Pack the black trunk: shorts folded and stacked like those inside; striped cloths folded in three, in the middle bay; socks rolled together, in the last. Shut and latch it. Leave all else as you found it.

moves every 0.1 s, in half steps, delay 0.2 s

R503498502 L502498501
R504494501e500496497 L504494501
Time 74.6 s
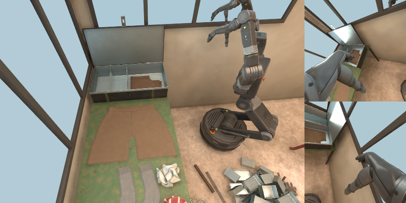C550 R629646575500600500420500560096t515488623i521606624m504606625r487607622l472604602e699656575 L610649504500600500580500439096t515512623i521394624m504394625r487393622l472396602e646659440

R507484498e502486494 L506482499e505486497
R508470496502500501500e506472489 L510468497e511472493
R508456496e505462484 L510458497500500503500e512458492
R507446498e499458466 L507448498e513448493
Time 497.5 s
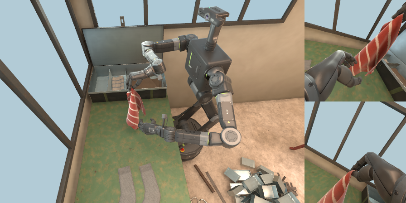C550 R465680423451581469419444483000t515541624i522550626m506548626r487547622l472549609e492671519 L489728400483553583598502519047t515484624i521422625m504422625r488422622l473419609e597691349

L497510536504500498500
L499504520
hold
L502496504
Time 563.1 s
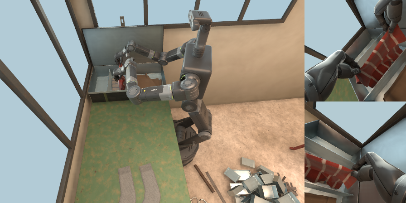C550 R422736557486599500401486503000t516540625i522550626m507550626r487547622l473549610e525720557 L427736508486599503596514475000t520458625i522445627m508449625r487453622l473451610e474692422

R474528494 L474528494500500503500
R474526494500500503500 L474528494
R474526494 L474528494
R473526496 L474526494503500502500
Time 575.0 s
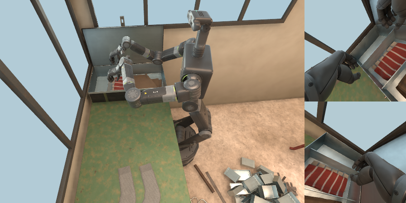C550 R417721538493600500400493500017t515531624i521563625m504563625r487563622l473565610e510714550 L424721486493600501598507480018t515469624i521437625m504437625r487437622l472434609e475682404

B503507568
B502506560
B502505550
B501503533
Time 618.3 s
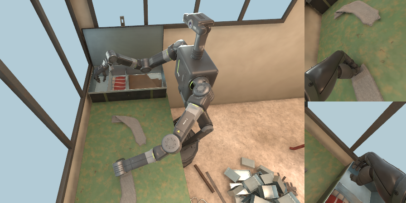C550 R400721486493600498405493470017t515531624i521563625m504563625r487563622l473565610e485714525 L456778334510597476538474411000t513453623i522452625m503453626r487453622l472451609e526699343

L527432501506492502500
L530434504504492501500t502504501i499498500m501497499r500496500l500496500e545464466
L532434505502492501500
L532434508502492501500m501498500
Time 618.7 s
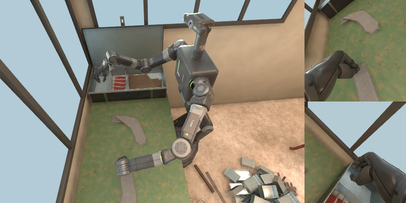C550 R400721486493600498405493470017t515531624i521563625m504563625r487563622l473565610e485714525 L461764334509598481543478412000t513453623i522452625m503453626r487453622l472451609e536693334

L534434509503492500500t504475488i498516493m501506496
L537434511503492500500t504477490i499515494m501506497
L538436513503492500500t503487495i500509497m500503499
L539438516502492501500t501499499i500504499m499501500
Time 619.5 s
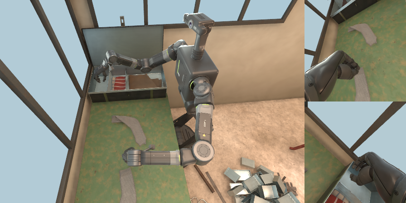C550 R400720486493600498405493470017t515531624i521563625m504563625r487563622l473565610e485714525 L474739338510598484553481417000t514456623i522448626m503450626r487449622l472447609e556680325

L544444525502490501500i500502499
L549444531501490498500
L553444537501490498500
L553446542500488500500t501498499m501501499
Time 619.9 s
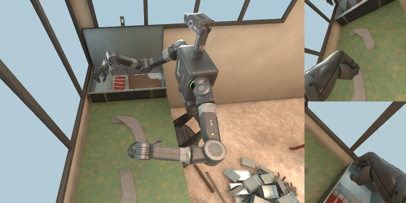C550 R400721486493600498405493470017t515531624i521563625m504563625r487563622l473565610e485714525 L483728341510598486558483421000t514456624i522448626m503449625r487449622l472447609e566674323

L549450547500488500500
L543456549500488500500
L533466549501490498500m500501500
L521476550501490498500
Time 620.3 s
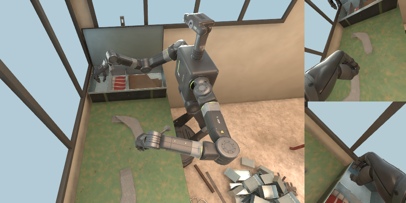C550 R400720486493600498405493470017t515531624i521563625m504563625r487563622l473565610e485714525 L493717349511598486564483426000t514456623i522448626m504450625r487449622l472447609e577669323

L507486552501490498500
L499494553500488500500
L492498558500488500500
L491500562500490500500t500498499
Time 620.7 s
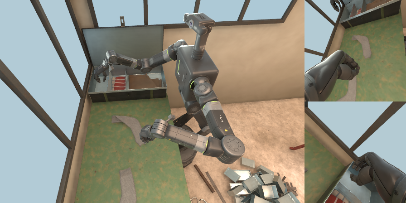C550 R400720486493600498405493470017t515531624i521563625m504563625r487563622l473565610e485714525 L498712359513598488570482430000t514456623i522448626m504450625r487449622l472447609e579667323

L488500567500490500500
L482502570500490500500
L477504577500488500500e433518500
L473506576500488500500e428518504
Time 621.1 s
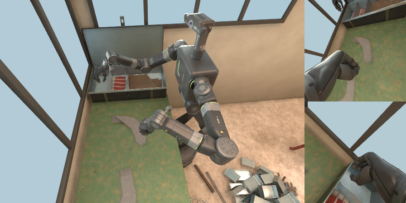C550 R400720486493600498405493470017t515531624i521563625m504563625r487563622l473565610e485714525 L496712371514598489575482436000t514456623i522448626m504450625r487449622l472447609e573670323

L475506564499492502500e433518508
L481506549500494500500
L490502528
hold
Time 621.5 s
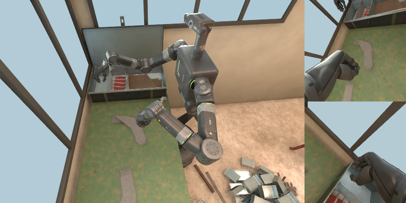C550 R400721486493600498405493470017t515531624i521563625m504563625r487563622l473565610e485714525 L490714385515598490579482442000t514456623i522448626m504450625r487449622l472447609e558674324

hold
hold
hold
hold
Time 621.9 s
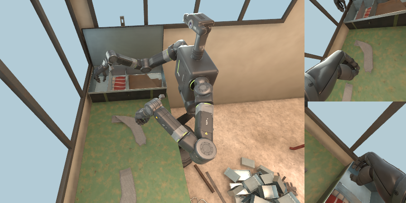C550 R400720486493600498405493470017t515531624i521563625m504563625r487563622l473565610e485714525 L489714389515598490580482443000t514456623i522448626m504450625r487449622l472447609e555675324

L500498503
L500500503
hold
hold
hold
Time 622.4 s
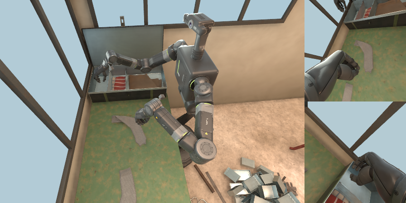C550 R400721486493600498405493470017t515531624i521563625m504563625r487563622l473565610e485714525 L489715389515598490580482443000t514456623i522448626m504450625r487449622l472447609e554675325

L491506485500504503500t500501500i500499500m500498500r500497501l500497501
L479518468500508503500t500514502i501487502m500491501r500490501l498488502
L466532447503512502500t500529501i501471502m499474501r500474501l499474501
L457542435503516502500t500530500i500474500m500471500r500472500l500476499
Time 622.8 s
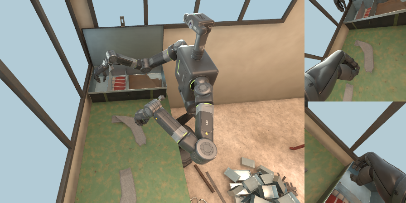C550 R400721486493600498405493470017t515531624i521563625m504563625r487563622l473565610e485714525 L487716387514599490579483442000t514457623i522447626m504449625r487447622l472445610e555675324

L452550429503520502500i498483498m500481499r500481499l502483498
L452554431503520502500m501492499l502492498
L454558435503520505500t501502500
L457558438503520505500
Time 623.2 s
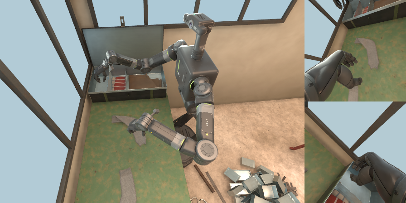C550 R400720486493600498405493470017t515531624i521563625m504563625r487563622l473565610e485714525 L478725374512599491572485432054t514488624i522419626m504420626r487418622l472418610e557677324

L460560440502520504500m500499500
L462562442502520504500t500499501i500501500
L464566446502520504500
L466566450502520504500
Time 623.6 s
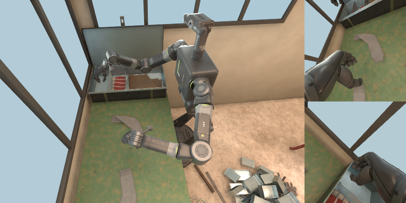C550 R400720486493600498405493470017t515531624i521563625m504563625r487563622l473565610e485714525 L469738360508599492562489422056t515489624i521417626m504418625r487418622l473416609e553682326

L467568451502520504500
L468568454502518504500
L471572456502516504500
L473574460502516504500
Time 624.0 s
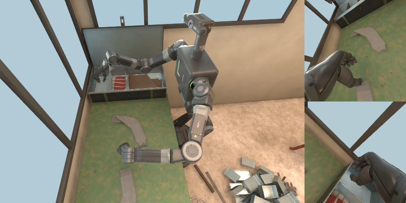C550 R400721486493600498405493470017t515531624i521563625m504563625r487563622l473565610e485714525 L462752349505600494551492414055t515488625i521418626m504418625r487418622l473416609e546689329

L476582460502514504500
L477582464500514503500
L481570472499512502500
L488548483499508502500
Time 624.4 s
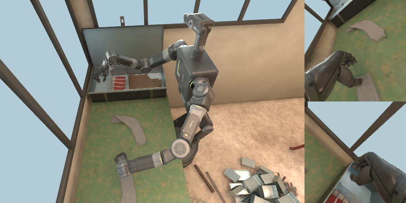C550 R400720486493600498405493470017t515531624i521563625m504563625r487563622l473565610e485714525 L456769341502600496542496409055t515488625i521418626m504418625r487418622l473416609e534698337

L495524491
hold
hold
L503496502500500500500
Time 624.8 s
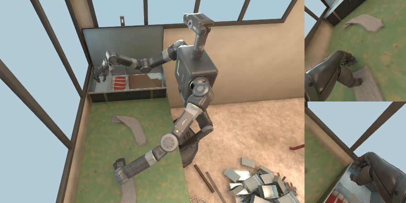C550 R400721486493600498405493470017t515531624i521563625m504563625r487563622l473565610e485714525 L453778337502600496537496407055t515488625i521418626m504418625r487418622l473416609e522702348

L503496502
hold
L502502501
L502514501
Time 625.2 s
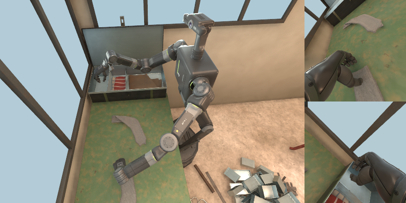C550 R400721486493600498405493470017t515531624i521563625m504563625r487563622l473565610e485714525 L453778337502600497537496407055t515488625i521418626m504418625r487418622l473416609e522702348

L502520504
L502518504e467500535
L503512502e467496535
L503508502e468494534
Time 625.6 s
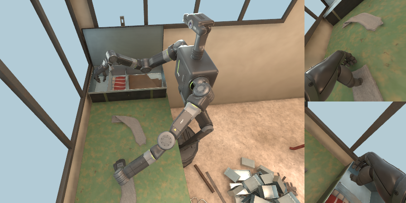C550 R400721486493600498405493470017t515531624i521563625m504563625r487563622l473565610e485714525 L453781337502600497537496407055t515488625i521418626m504418625r487418622l473416609e519703351

Le479498524
Li500499500
hold
Li499499499
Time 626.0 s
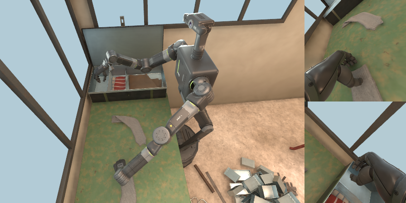C550 R400721486493600498405493470017t515531624i521563625m504563625r487563622l473565610e485714525 L453782337501600497537497407055t515488625i521419626m504418625r487418622l473416609e513702357

hold
Lt500498500i500503500m500503500r500503500l500504500
L506504499t500496500i500505501m500504501r500505500l500507500
L507504498t500495500m500504501r500505500l500507500
L509504495496500499500t500496500i500505500m500505500r500505500l500506500e509506489
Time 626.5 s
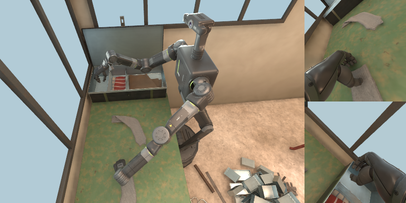C550 R400721486493600498405493470017t515531624i521563625m504563625r487563622l473565610e485714525 L453783338501600497537497407054t515488625i521419625m504419625r487419622l473418609e513702357

L511504493t500496500i500505500m500505500r500506500l500506500e522506479
L510504490t500495500m500505500r500506500l500506500
L510504490496500499500t500495500i500505500m500505500r500506500l500506500e486500512
L509504492t500495500m500505500r500506500l500505500e473496524
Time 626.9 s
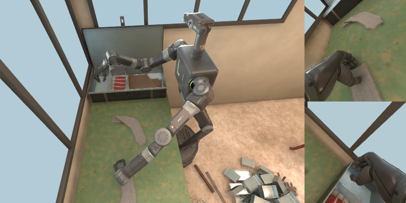C550 R400721486493600498405493470017t515531624i521563625m504563625r487563622l473565610e485714525 L453782337501600497537496407044t515482625i521421626m504425625r487427622l472427609e515702355

L509504495495500496500t500495500m500505500r500506500l500505500e478494521
L508504493t500495500i500506500m500505500r500506500l500505500e504502498
L509504495t500494500i500506500m500505500r500506500l500504500e527510476
L510504490496500499500t500494500i500507500m500505500r500506500l500504500e526510477
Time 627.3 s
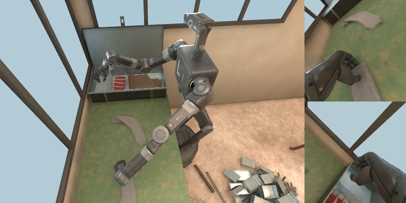C550 R400721486493600498405493470017t515531624i521563625m504563625r487563622l473565610e485714525 L454782336502600496537495407035t515476625i521422626m504431626r487434622l472434609e511701358

L510506490494500498500t500494500m500505500r500506499l500504500e512504492
L509506492t500495500i500508500m500506500r500506499l500504500e500502500
L509506492494500498500t500494499i500508499m500506499r500506500l500504500e498500503
L507508491494500498500t500494500i500509499m500506500l500504500e499498504
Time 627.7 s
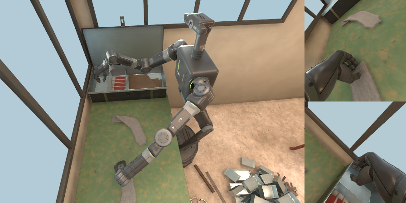C550 R400720486493600498405493470017t515531624i521563625m504563625r487563622l473565610e485714525 L454782335502600494537494407023t515469625i521425626m504438626r487442622l472439609e515702355

L507508491492500497500t500495500i500508499m500505500r500505500l500504500e500500503
L507506488491500495500t500495500m500505500r500506500l500504500e507502498
L509508489491500498500t500494500i500506500m500506500r500506500l501505500e511506493
L507508491490500497500t500494500i500505500m500506500l501505500e518506487
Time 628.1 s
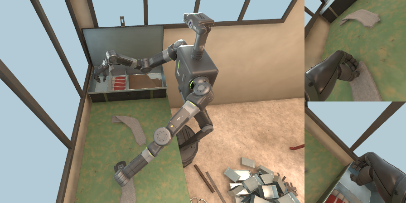C550 R400721486493600498405493470017t515531624i521563625m504563625r487563622l473565610e485714525 L455782334504600492537491407009t515463625i521433625m504445626r487448622l472444609e514701355

L509508492488500496500t499493499i500505500m500506499l500505500
L509508495t499493499i500506500m500506499l500503500
Li500506500
Lt499498499i500506500m500503499
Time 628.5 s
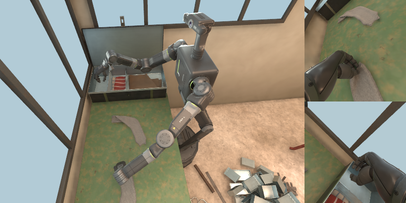C550 R400721486493600498405493470017t515531624i521563625m504563625r487563622l473565610e485714525 L455782332505599486536485408001t516459626i521438625m504449627r487453622l472450609e517702352

Li500507499m500502498
Li500507499
Li500506500
Li500506500
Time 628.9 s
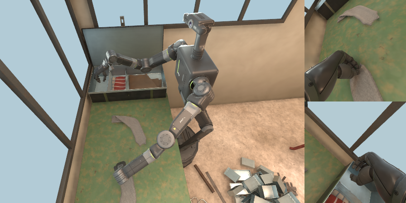C550 R400721486493600498405493470017t515531624i521563625m504563625r487563622l473565610e485714525 L455782332506599486536485408000t515461626i521444626m504449626r487453622l472451609e518702352

Li500507498
Lt500487496i499507497m501504498
Lt502472488i498514494m501508496
L508502496t505460479i497521490m501512494
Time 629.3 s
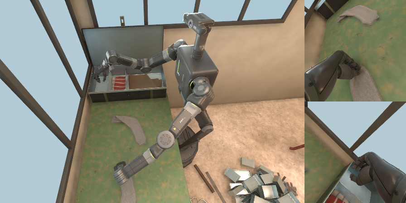C550 R400721486493600498405493470017t515531624i521563625m504563625r487563622l473565610e485714525 L455782332506599486536485408000t515462626i522448626m504449626r487453622l472451609e518702351

L510490497498498499500t505457476i497523489m501513493
L511474499497496498500
L516452502496494499500
L519434505496492499500
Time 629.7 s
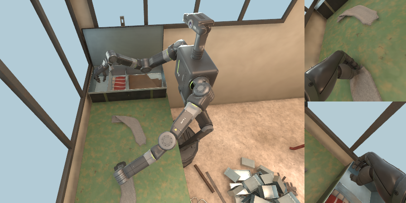C550 R400721486494600498405493470017t515531624i521563625m504563625r487563622l473565610e485714525 L456781332507599485537484409000t516460625i522447626m503452625r487453622l472451609e520702350

L524426509496492499500
L523430510498492499500
L524432509498492499500
L522438507498494499500
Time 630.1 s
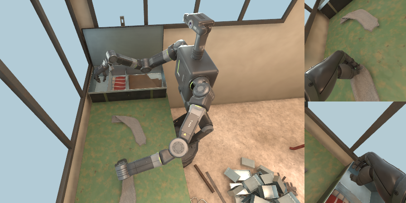C550 R400720486493600498405493470017t515531624i521563625m504563625r487563622l473565610e485714525 L459769332508598482541480411000t516460625i523447626m504452625r487453622l472451609e532698338

L515462504
L508484503500498500500
hold
hold
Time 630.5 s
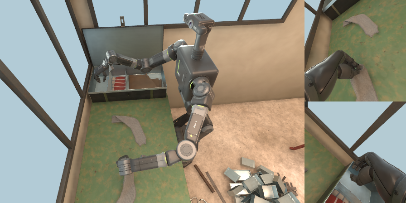C550 R400720486493600498405493470017t515531624i521563625m504563625r487563622l473565610e485714525 L463759333509598481544479413000t516460625i523447626m504452625r487453622l472451609e540693333

hold
hold
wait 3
L512472504500498500500
L524446509502494501500
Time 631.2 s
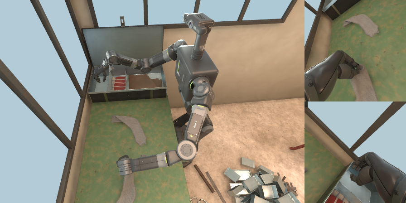C550 R400720486493600498405493470017t515531624i521563625m504563625r487563622l473565610e485714525 L463759333509598482545479413000t516460625i523447626m504452625r487453622l472451609e540693333

L534432512502492501500
L537434514502492501500
L539436516502492501500
L539438516503492500500
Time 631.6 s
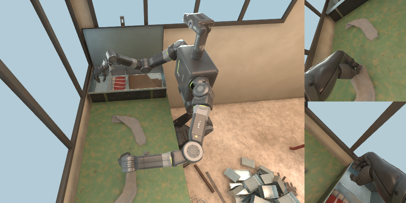C550 R400720486493600498405493470017t515531624i521563625m504563625r487563622l473565610e485714525 L468750334510598483548480415000t516460625i523447626m504452625r487453622l472451609e546689329

L539440518503492500500
L538440520503492500500
L542444521502492501500
L543446524502490501500
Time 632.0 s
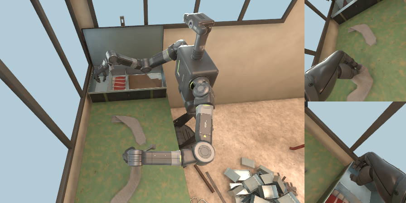C550 R400721486493600498405493470017t515531624i521563625m504563625r487563622l473565610e485714525 L475737338510598485553482417000t516460625i523447626m504452625r487453622l472451609e556683325

L547446527500490500500
L549444531501490498500
L553442537501490498500
L552444541500488500500
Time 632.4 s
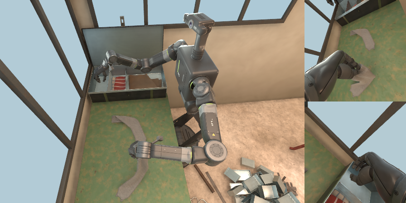C550 R400720486493600498405493470017t515531624i521563625m504563625r487563622l473565610e485714525 L484727342510598485559482421000t516460625i523447626m504452625r487453622l472451609e566676323

L551450545500488500500
L544456548501488498500
L533466549501490498500
L521476550500490500500
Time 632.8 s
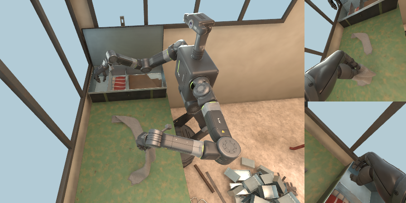C550 R400720486493600498405493470017t515531624i521563625m504563625r487563622l473565610e485714525 L494716350511598486565482426000t516460625i523447626m504452625r487453622l472451609e577669323

L507486552500490500500
L499494553500488500500
L492498558503488500500
L490500564502488501500
